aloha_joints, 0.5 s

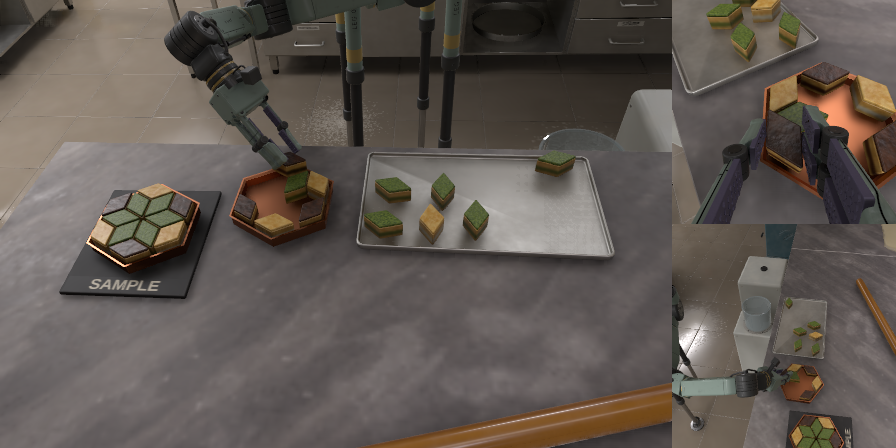R joints 87 84 -66 74 -63 85 -55, 719 -366 933, 54 51 -67, 69 -73 0, 33. Torso joints 580. Camera 1503 -343 1541, -69 5 -72, 15 99 -7
[1.526, 1.466, -1.147, 1.290, -1.094, 1.478, -0.952, 0.27, 0.580]

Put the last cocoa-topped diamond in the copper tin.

[1.538, 1.430, -1.167, 1.310, -1.114, 1.458, -0.968, 0.25, 0.580]
